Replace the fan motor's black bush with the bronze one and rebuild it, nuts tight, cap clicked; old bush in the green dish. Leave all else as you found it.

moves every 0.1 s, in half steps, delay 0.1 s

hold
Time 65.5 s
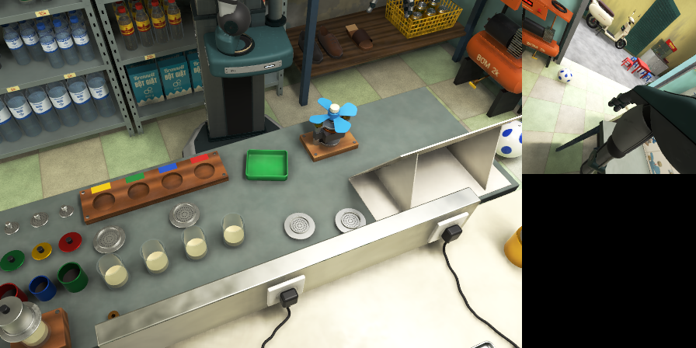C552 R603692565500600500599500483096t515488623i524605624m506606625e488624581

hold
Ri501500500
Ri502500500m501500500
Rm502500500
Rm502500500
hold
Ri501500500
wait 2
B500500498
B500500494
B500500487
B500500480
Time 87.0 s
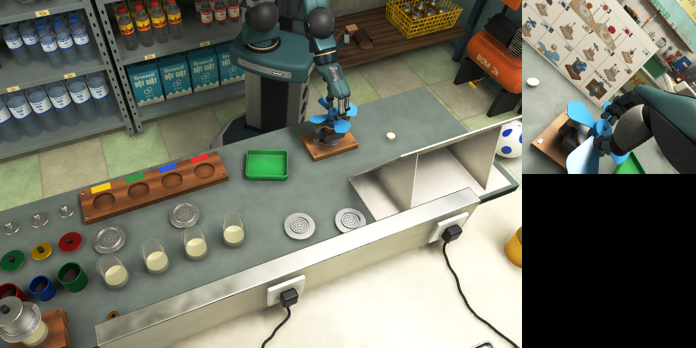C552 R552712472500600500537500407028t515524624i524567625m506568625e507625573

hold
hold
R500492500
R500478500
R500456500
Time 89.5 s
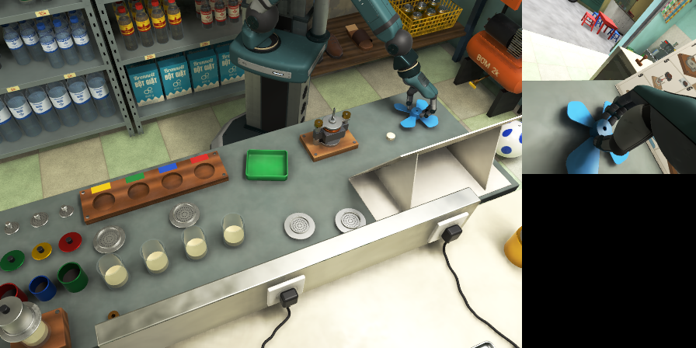C552 R624739500500600500580500440028t515524624i524567625m506567625e539638559

R499506503500500500500t500499500i500501500m500501500
R500500500t500497500i500503500m500503500
R500500500t501495500i500505500m500505500
Rt501493500i500508500m500507500
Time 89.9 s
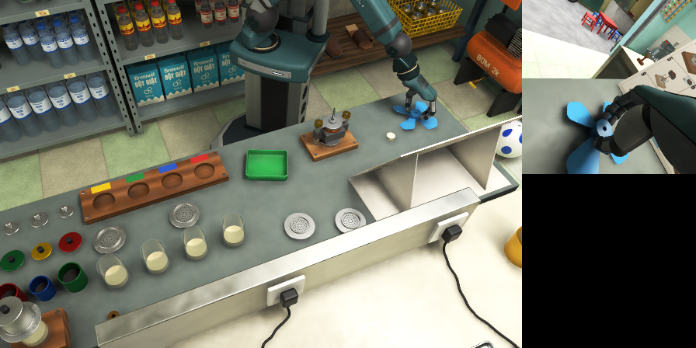C552 R624740500500600500580500440033t515522624i524569625m507569625e540639558

Rt500496500
Rt500499500i500505500
Ri500502500
Ri499500500
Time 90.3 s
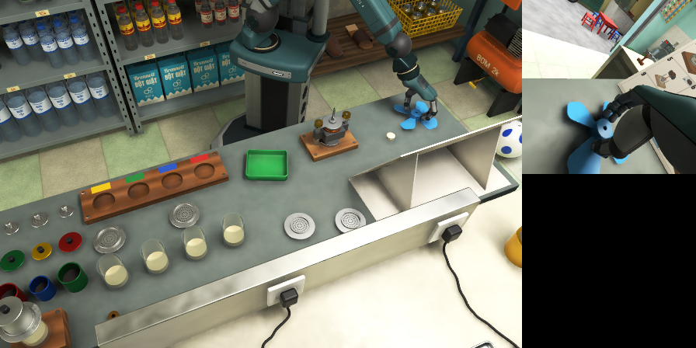C552 R624740500500600500580500440044t515517624i524577625m507576625e540639558

Ri500499500
hold
hold
hold
R500486500i500499500
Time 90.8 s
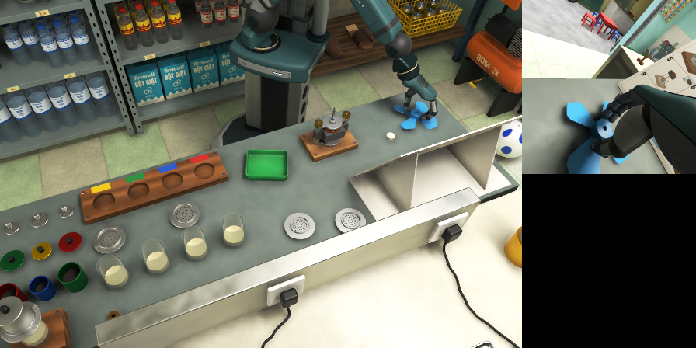C552 R624740500500600500580500440043t515518624i524576625m507576625e540639558

R500474500
R500470500
R500474500
R500484500
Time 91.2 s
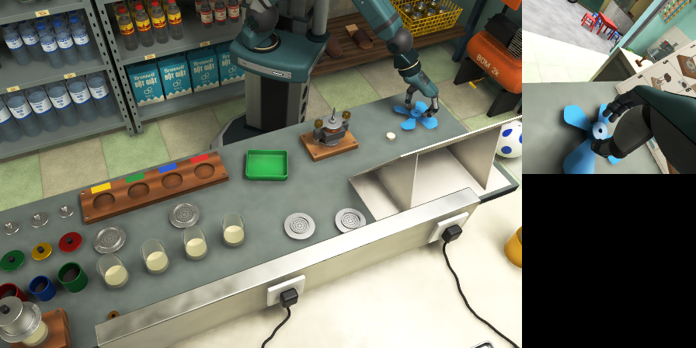C552 R624736500500600500580500440043t515518624i524575625m507576625e539637559

hold
hold
hold
Rt500499500i500502500m500499500
Rt499493501i498509501m499490495
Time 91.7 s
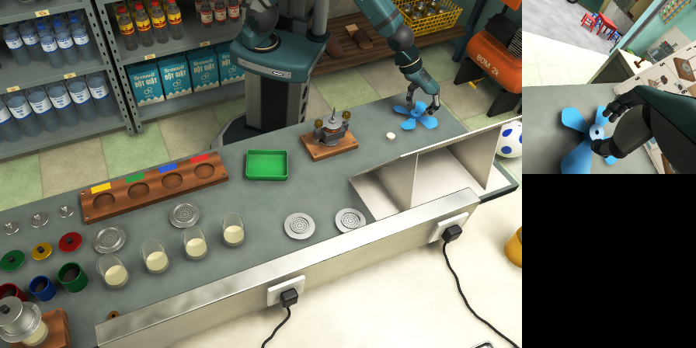C552 R624734500500600500580500440043t515518624i524575625m507576625e538637560

Rt499482501i495520501m498477480
Rt500475499i493525499m499471461
Rt501478498i494520497m501480457
Ri496510497m501492475
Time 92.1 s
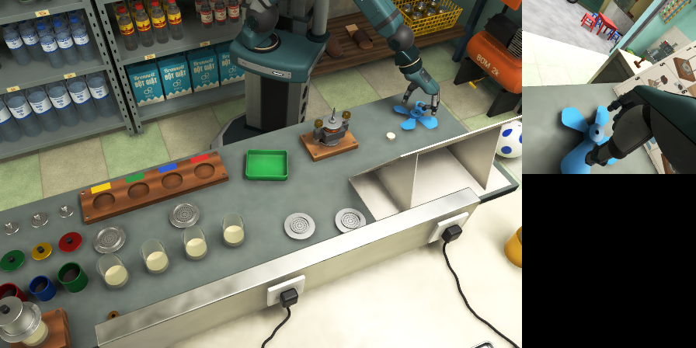C552 R624734500500600500580500440061t515497625i518600626m505547595e538637560

Rm501498491
Rm500500496
Rt500499500m500500496
hold
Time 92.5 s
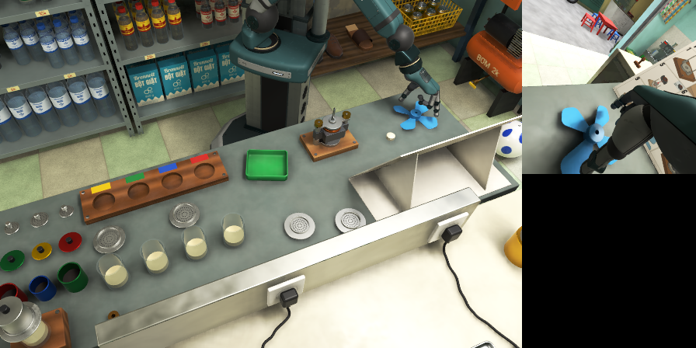C552 R624734500500600500580500440071t516489623i515605624m506543577e538637560

hold
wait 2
R498492501
R496482500t500507502i500490502
R476466490500504500500t500513502i500483502
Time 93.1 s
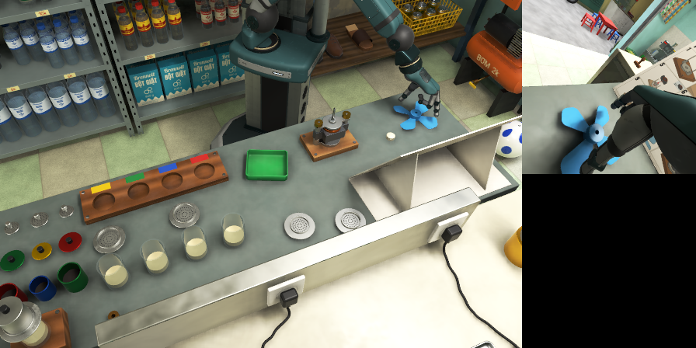C552 R624734500500600500580500440072t515488623i515605624m506543574e538637560

R454452482500510500500t500512501i500484501
R433452474500512500500t500510500i500489500
R420456468500514500500i500489500
R415464466501516502500i500488500
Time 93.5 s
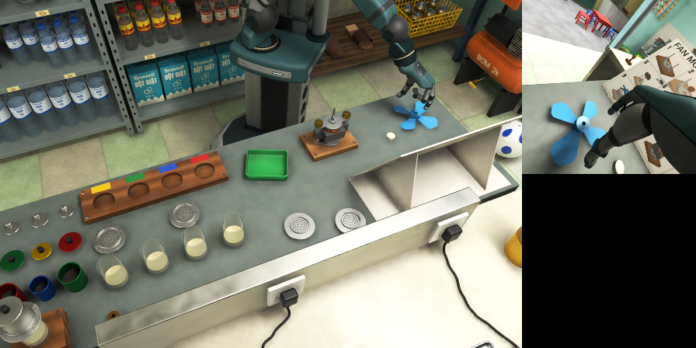C552 R616725497500600500577499436049t515501626i515587626m506543574e531633563

R410466466501518502500t500502498i500489500
R409470464500518500500t500508499i500489500
R409472462500518500500t500510500i500494500
R406474461501520502500t500511500i500496500
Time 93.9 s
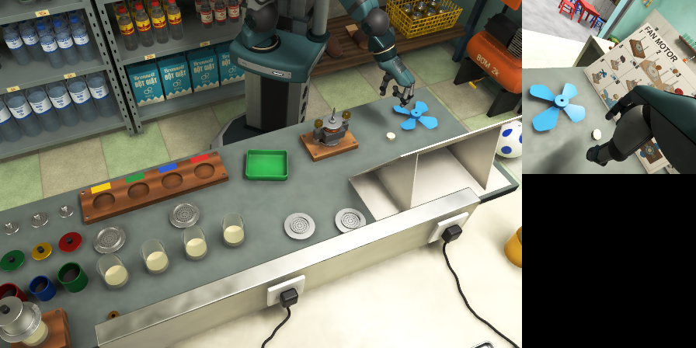C552 R597718490501600500568500427036t516507625i516573626m506543574e520628567

R404478462501520502500t500511500
R404482462500520500500t499511500
R404488462500520500500t500504499i500493498
R409500462501520502500t501518495i502478493m500500497
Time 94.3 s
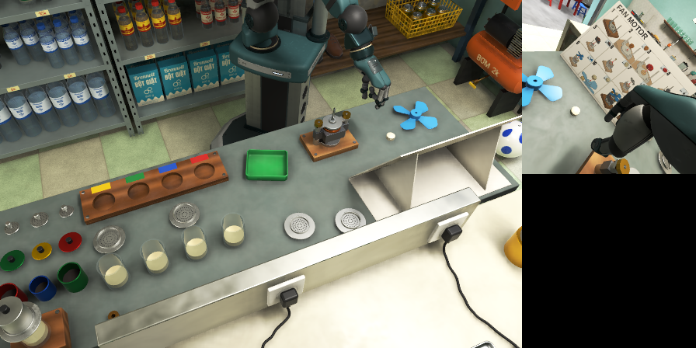C552 R578713483501600500556500417021t515521625i516570626m506543574e513626571

R422516467501518502500t500505499i500495499m500501500
R450530479t501515497i502491497m500500498
R478536489t499493502i498513503m500500502
R492526497
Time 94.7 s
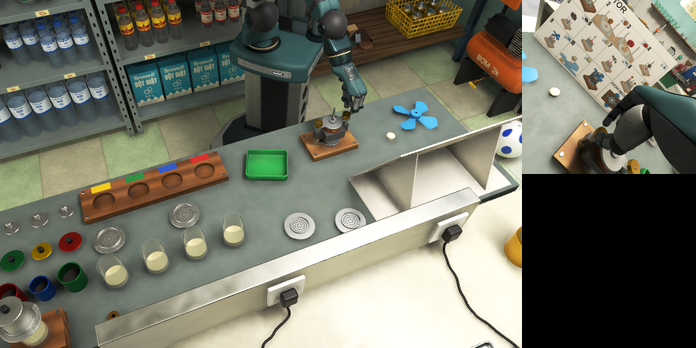C552 R564716477500600500546500411004t516532622i517557623m506544573e510626571

Ri498515504
Rt499494502i497517505
Rt500498501i497518505
R499518498503500501500i497520505
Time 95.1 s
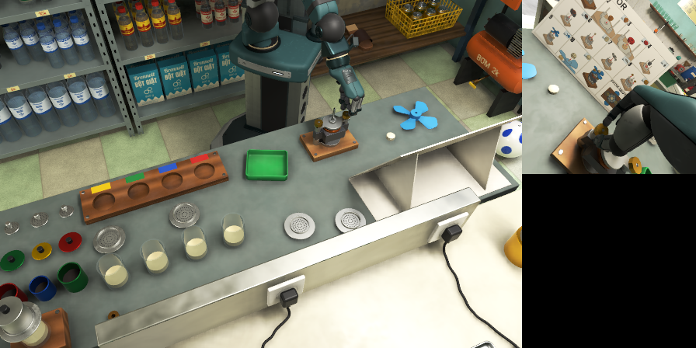C552 R563717476500600499546499411011t515525624i517558622m506543574e510626571

Ri497521504
Ri500504500
R498496501t500501500i501494499
Ri501491499
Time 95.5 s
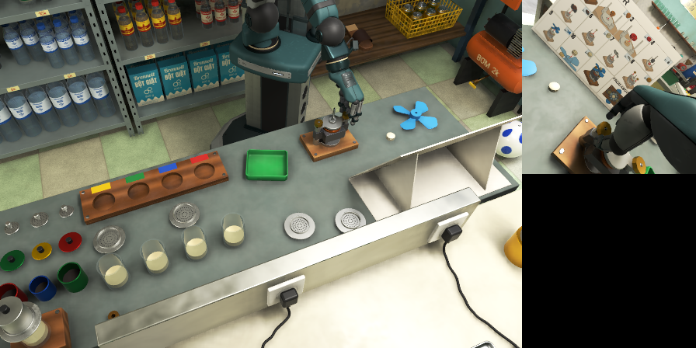C552 R563719476500600500546500411022t515524625i514578627m506543574e510626570

hold
Ri500497499
R496500502
R478500498500504500500
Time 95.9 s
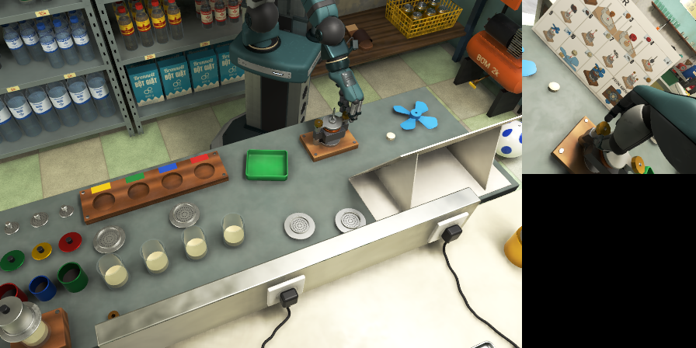C552 R563719476500600500546500411017t515525625i515570626m506543574e510626570

R461500499500508500500
R482500509500504500500
R519500525500494500500
R535500538500488500500
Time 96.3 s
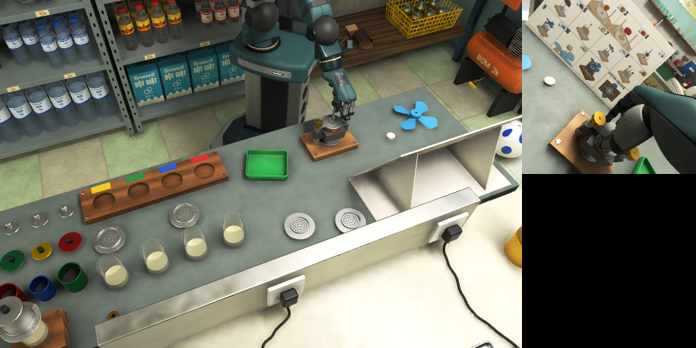C552 R558719477500600500543500410016t515525625i515569625m506543574e509626572

R536500541500488500500i501495500
R540502503i502490499
R539500454i501489499
R514502445500504500500i500498500
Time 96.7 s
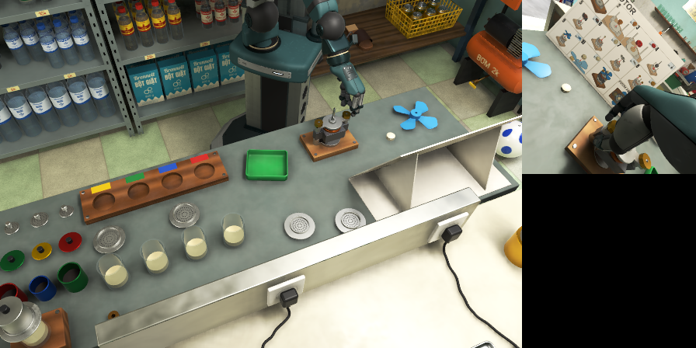C552 R565719482500600500549500413017t515525625i515570626m506543574e510625573

R476500469500508500500
R457496474499510498500i500502500
R457500464500512500500t494501499
R459500495t491507498
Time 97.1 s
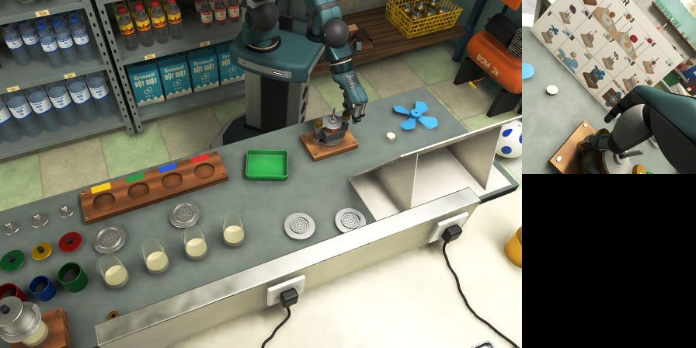C552 R564719473500600500545500411022t522519626i515568625m506543574e512627567

R462500544t494513498
R489496557497496499500t499505499
R523498534500492500500t501501500
R541502526501488502500t502499501
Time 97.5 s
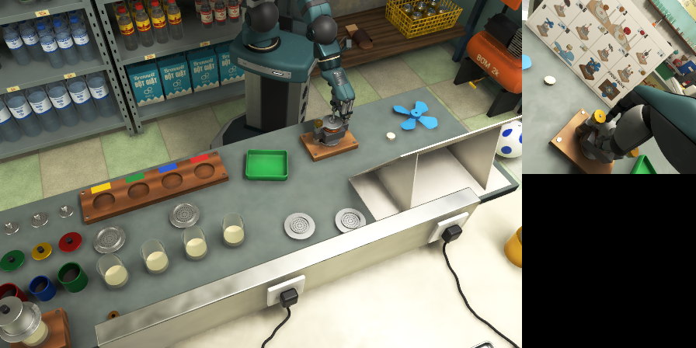C552 R557719478500600499543499409016t513526624i515570625m506543574e508625573

R544502538501486502500i501494500
R544502506t501499500i502490499
R539500454i501489499
R514502445502504499500i500498500
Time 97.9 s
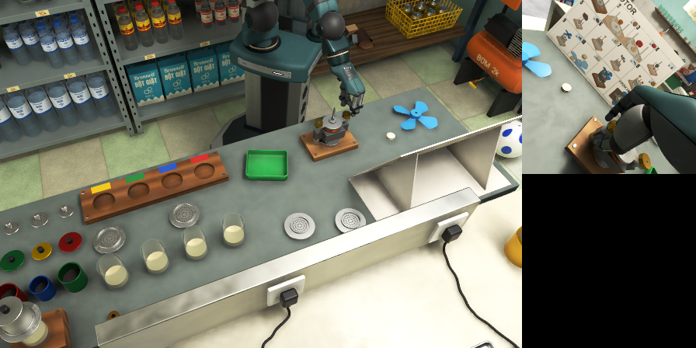C552 R564719483500600500549500413018t515525625i515572626m506543574e510625573

R476500469500510500500
R459496474497512499500i500502500
R457500464497510499500t494501500
R460500497500508500500t491507499
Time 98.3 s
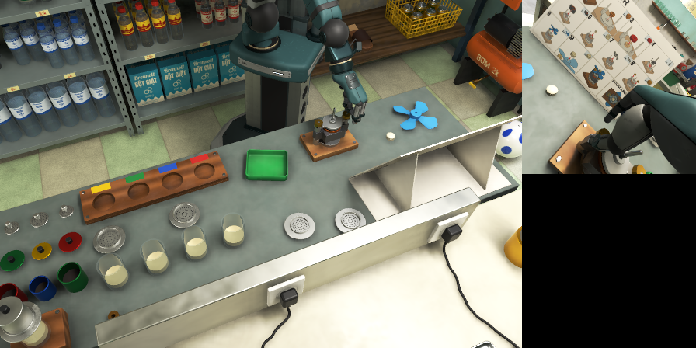C552 R564719473500600500545500411022t523518625i515568626m506543574e512627567

R462500544t493513499
R488498555498496501500t498506499
R523498534498490501500t501501500
R542502528501488502500t502499500i500499500
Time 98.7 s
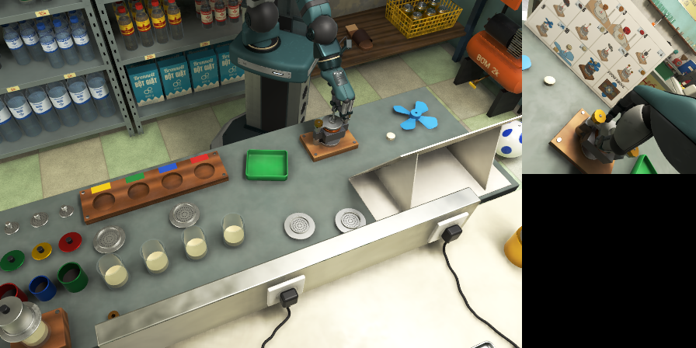C552 R557719478500600500542499409016t513526624i515570626m506543574e508625573

R544502538503488501500
R543500504500492500500t501499500i502490499
R539500454500498500500i501489498
R512502445502504499500i500497499
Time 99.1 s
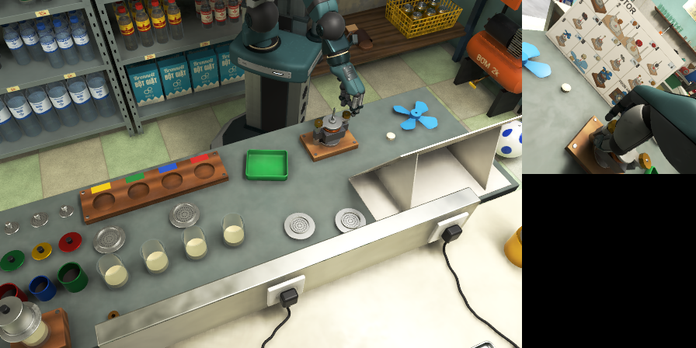C552 R565719481500600499549499413017t515525624i515570626m506543574e510625573

R476502469500508500500i499501500
R459496474497510499500
R459498463500510500500t494501500
R460500497500508500500t491507499
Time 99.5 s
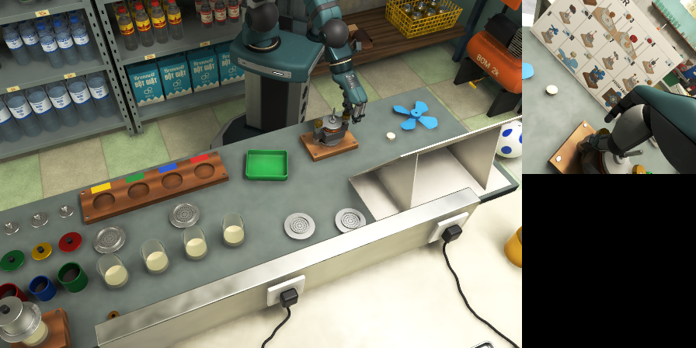C552 R564719473500600500545500411023t522518625i515568625m506543574e512627567

R461500546t493513498
R489498557498496501500t498506499
R524500533500490500500t501501500
R543502526501488502500
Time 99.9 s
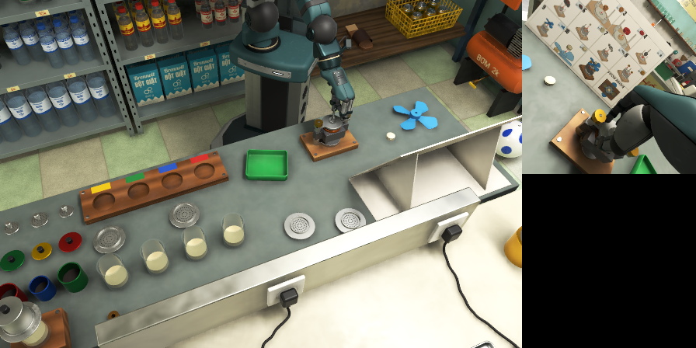C552 R557719478500600499543499410015t512526624i515569625m506543574e508625573

R544502538501488502500
R541500505500492500500t501499500i502490499
R539500454i502489499
R514502445502504499500i501497500
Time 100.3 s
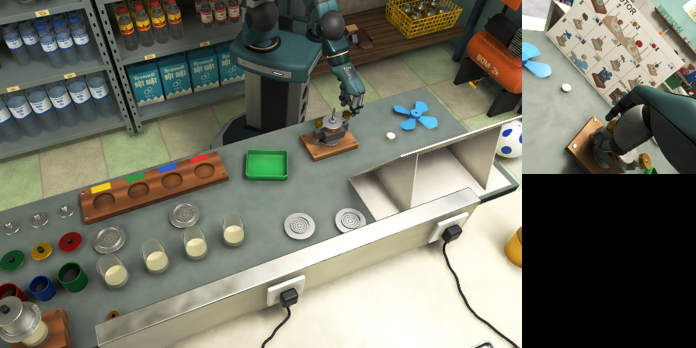C552 R565719482500600499549499413017t514525624i515570625m506543574e510625573

R475502471502508499500i500501500
R464496502499506498500
R476498514
R488502513500500500500t494502500
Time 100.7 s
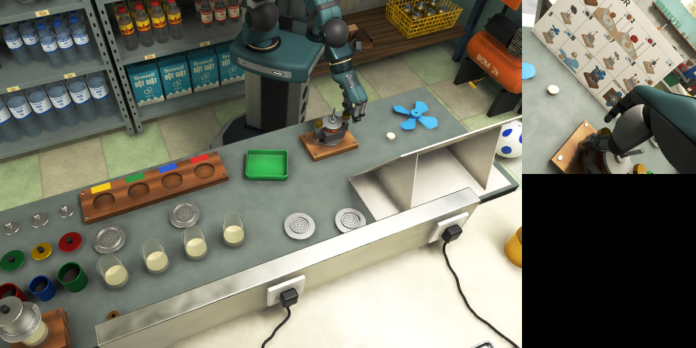C552 R564719475500600500546500411018t519523625i516568625m506543574e511626569

R496500506t498502500
Rt500501500
Rt501500500
R496500502
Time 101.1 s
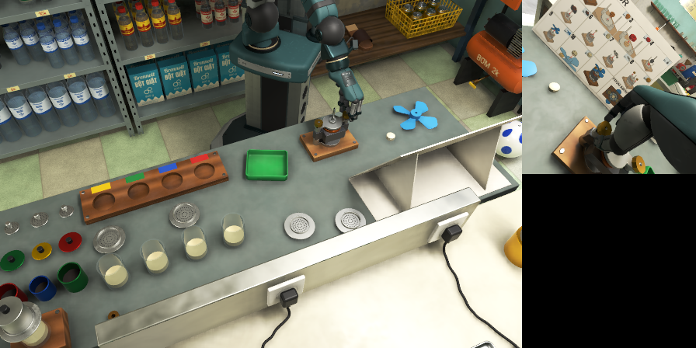C552 R563719476500600500546500411016t514525624i516569625m506543574e510626570

R478500498500504500500
R460500497500508500500
R482500508500504500500
R518498523500494500500
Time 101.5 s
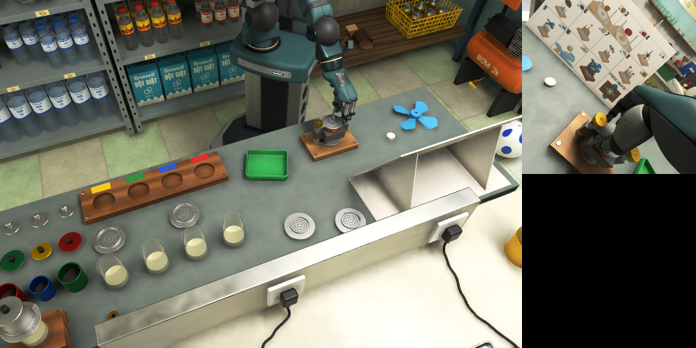C552 R558719476500600500542500409016t515525624i516569625m506543574e509626571

R534500536500488500500
R536502541500488500500
R540500503500492500500i501490499
R539500454i500490499
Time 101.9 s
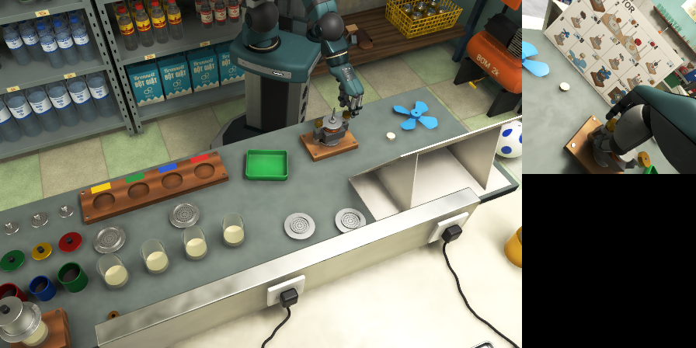C552 R564719482500600500549500413018t515525624i515572625m506543574e509625574

R512502445502504499500i500498500
R476500469500508500500
R459496474500510500500i500502500
R459498463500512500500
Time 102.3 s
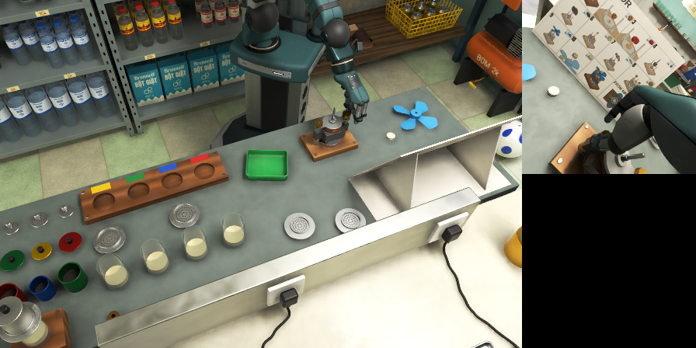C552 R565719474500600500546500411019t522521625i515568625m506543574e512627567

R459500495t491508499
R461500546t494514498
R489498557498496501500t499506499
R524498533500492500500t501501500
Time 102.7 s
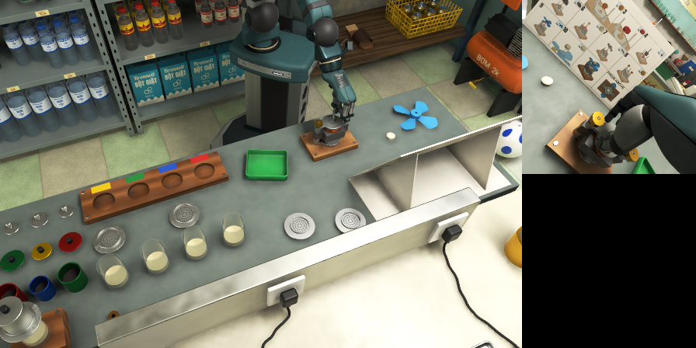C552 R557719477500600500542500409015t513526624i515569625m506543574e509626571

R541502526500488500500t502499500i500499500
R542502539500488500500i501494500
R541500505500492500500t501499500i502490499
R539500454i501489499
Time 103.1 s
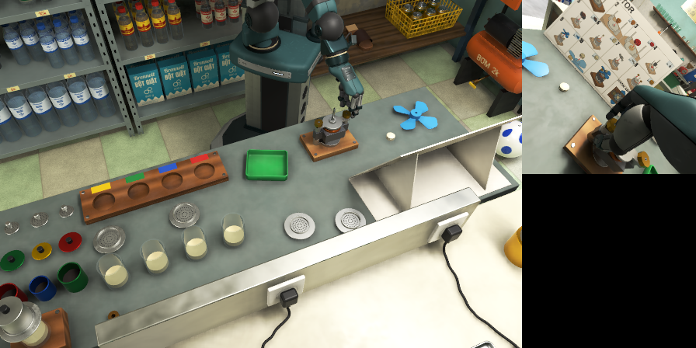C552 R564719483500600499549499413017t515526624i515572626m506543574e509625574

R514502445503504501500i500498500
R476502469502508499500i500501500
R459496474499510498500
R459498463497510499500t494501500
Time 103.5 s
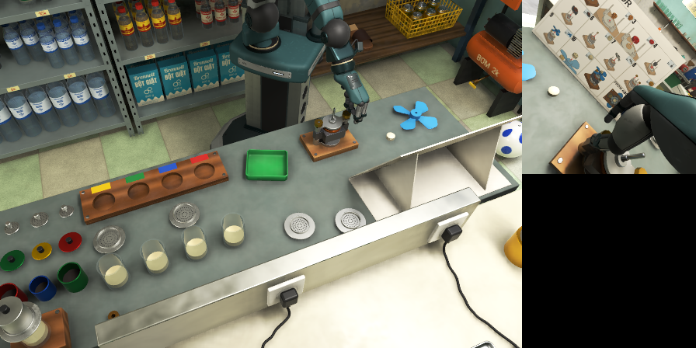C552 R565719474500600501546501411018t522522625i515568625m506543574e512627567

R459500495498508501500t490507499
R460500545t492513498
R489498557500496500500t498506499
R524498533500490500500t501501500
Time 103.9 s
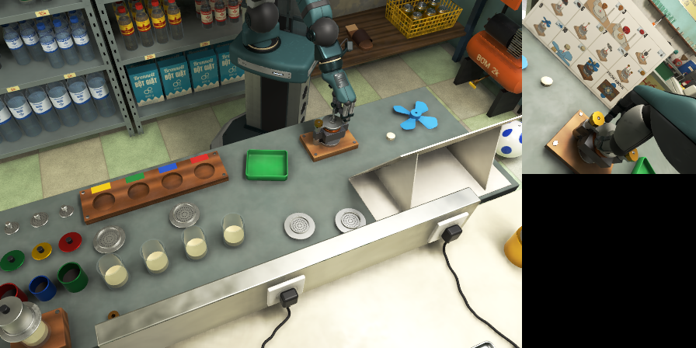C552 R557719477500600500542500409016t513525624i515568625m506543574e509626571

R541502526501488502500
R544502538500488500500t502499501
R542500507500492500500i502490499
R539500454i501489499
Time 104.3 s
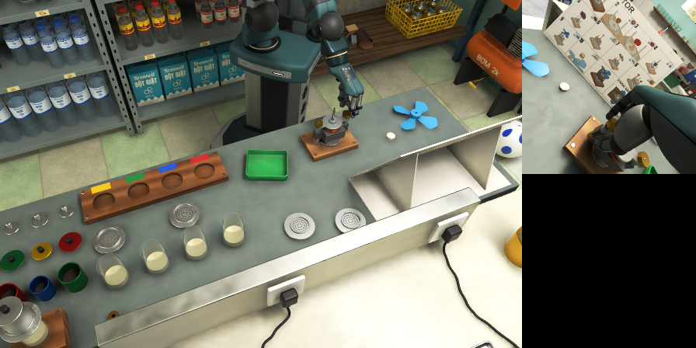C552 R564719482500600499549499413018t514525625i515572626m506543574e509625574

R514504445502504499500i500498500
R476502469502510499500
R459496474500510500500t499500499
R459498463498510501500
